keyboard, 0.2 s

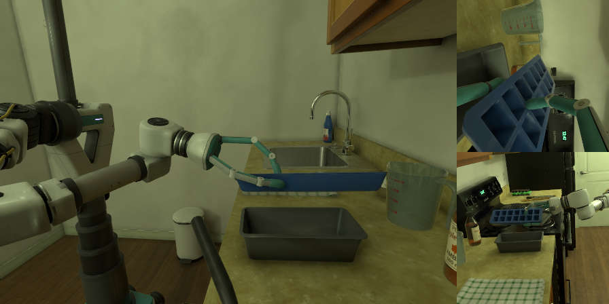R 99 151 459, 92 27 -27, 5 -80 -60, 66, tips 0 -52 201, -6 -2 192, -51 32 201. Base. Camera 337, -1 22 98, 100 5 0

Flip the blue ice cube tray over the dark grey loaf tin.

> s1 x15
